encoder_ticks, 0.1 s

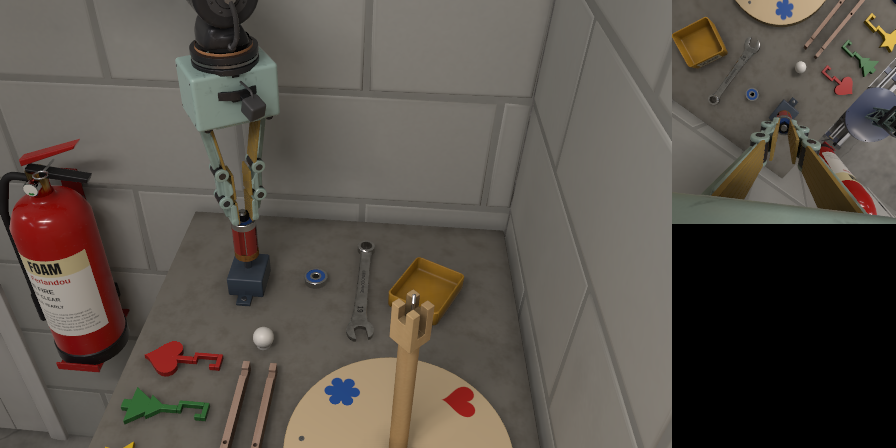R joints -31 36 101 0 44 -91, 691 398 166, 0 0 -100, -85 -53 0, 18. Torso joints 145. Base. Camera 924 -375 756, -9 78 -62, 99 11 0
1694,2455,3194,2047,2546,1011,18,145,0,0,2048

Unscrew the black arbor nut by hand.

1694,2455,3194,2046,2545,785,9,145,0,0,2048
